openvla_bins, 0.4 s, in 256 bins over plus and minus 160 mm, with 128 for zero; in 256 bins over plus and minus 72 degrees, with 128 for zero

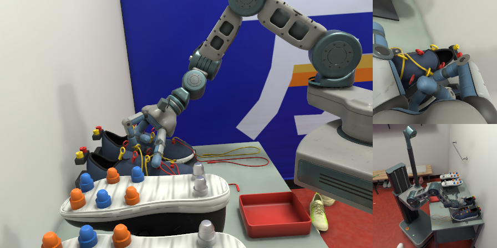R -153 71 774, -67 70 -23, -55 -27 79, 84, tips 0 -126 136, 8 0 129, 0 -24 98, -8 0 129. Base. Camera 433, -7 -94 -34

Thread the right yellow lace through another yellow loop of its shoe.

130 103 137 132 130 126 134 128 128 128 128 128 128 128 128 128 128 128 128 128 128 128
